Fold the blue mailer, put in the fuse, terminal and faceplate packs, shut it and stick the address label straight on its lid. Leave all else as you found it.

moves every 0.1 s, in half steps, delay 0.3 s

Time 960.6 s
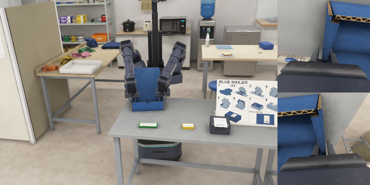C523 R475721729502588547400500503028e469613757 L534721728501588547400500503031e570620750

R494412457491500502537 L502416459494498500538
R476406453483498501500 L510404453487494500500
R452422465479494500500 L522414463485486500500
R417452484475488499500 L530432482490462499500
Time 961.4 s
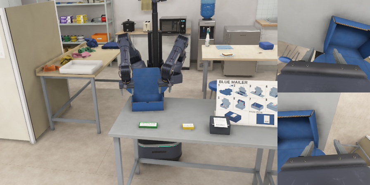C523 R463699719500595532400501497068e464601766 L538696718494592538401500484069e575608756

R378504516480480498500 L536472513507424506500
R383504515480480498500 L536474513507424506500
R385504514480480496500 L534476512505426506500
R383504513481480494500 L532476512504426507500
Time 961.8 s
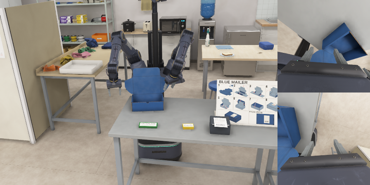C523 R438700722498598518402501482068e452598774 L546691720471590533423499436069e587600762

R383504515481480494500 L532476512502430507500
R383504515481480494500 L526480510503454505500
R385504514481480492500 L519486508502482501500
R384506511481480492500
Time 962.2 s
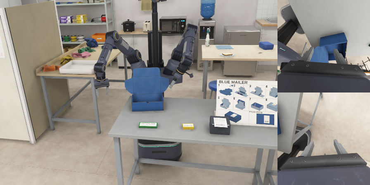C523 R414701724500600505405501468068e440598781 L552686722454587516467500406069e597591773

R383506513479480492500
R387504514479480492500
R393502516481480492500 L501498502
R424502511
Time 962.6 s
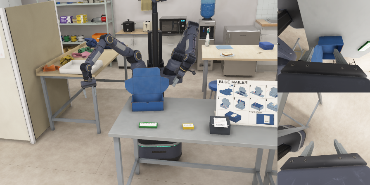C523 R390703727506600492411501455068e427605787 L555684723451587510481500402069e600587779

R463500506
R491498502
R499498502
hold
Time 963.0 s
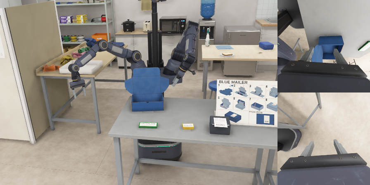C523 R371704729512598483416501445068e416616791 L555684723451587510480500402069e600587779

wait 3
L503500503
L505500504
L506498502
hold
